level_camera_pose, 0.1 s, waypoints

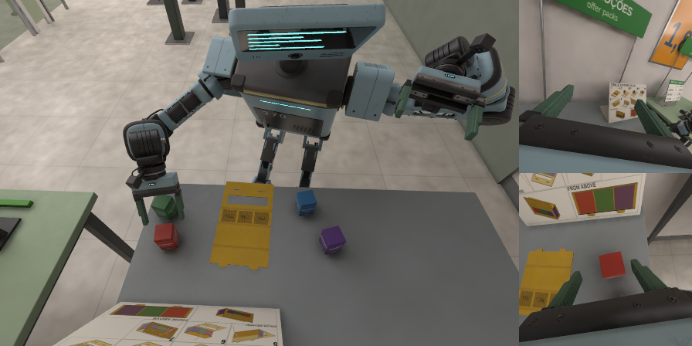R -279 634 333, 9 80 -59, -99 1 -14, 88. L 313 320 360, -47 7 -88, -88 -4 47, 110. Base. Camera 747, -2 79 61, 100 2 0
R430659333509580441401501486088 L578580340453507412412496547110 B500500500

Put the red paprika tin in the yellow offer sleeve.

hold
